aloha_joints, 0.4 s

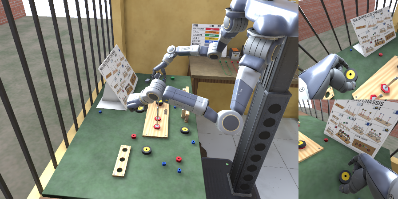R joints 72 41 -66 54 85 -64 -47, 488 -374 36, -9 42 -91, 96 26 3, 47, tips 15 4 124, 15 89 126, 6 43 74, -10 40 66, -22 39 59. L joints 50 38 -60 83 57 -63 2, 557 161 158, -8 -41 -91, -97 25 -3, 29, tips 15 -14 125, 15 -72 125, 6 -45 63, -10 -42 56, -22 -42 51. Torso joints 680. Base. Camera 424 1051 776, 8 -84 -53, -99 -10 1
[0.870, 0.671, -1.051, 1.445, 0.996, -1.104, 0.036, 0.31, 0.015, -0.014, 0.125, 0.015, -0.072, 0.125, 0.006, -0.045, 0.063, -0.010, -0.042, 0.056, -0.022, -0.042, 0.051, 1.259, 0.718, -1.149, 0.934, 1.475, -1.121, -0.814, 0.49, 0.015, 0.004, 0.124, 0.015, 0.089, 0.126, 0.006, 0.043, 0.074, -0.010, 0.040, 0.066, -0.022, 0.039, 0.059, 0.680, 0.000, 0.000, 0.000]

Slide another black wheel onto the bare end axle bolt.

[0.903, 0.689, -1.083, 1.529, 1.256, -1.367, -0.304, 0.14, 0.016, -0.024, 0.124, 0.016, -0.062, 0.124, 0.006, -0.045, 0.063, -0.010, -0.043, 0.055, -0.021, -0.042, 0.052, 1.259, 0.718, -1.149, 0.934, 1.474, -1.120, -0.813, 0.49, 0.015, 0.003, 0.125, 0.015, 0.089, 0.126, 0.006, 0.044, 0.074, -0.010, 0.040, 0.066, -0.022, 0.040, 0.059, 0.680, 0.000, 0.000, 0.000]
